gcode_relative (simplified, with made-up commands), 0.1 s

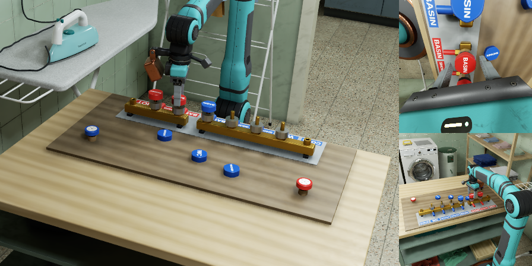R 588 65 116, 0 0 -100, 91 41 0, 63. Base. Camera 2171 1006 1004, -77 -42 -48, -50 86 6

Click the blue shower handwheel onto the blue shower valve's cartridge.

G91 G1 X3.2 Y0.2 Z10.5 A0.0 B0.0 C1.6 S63.1
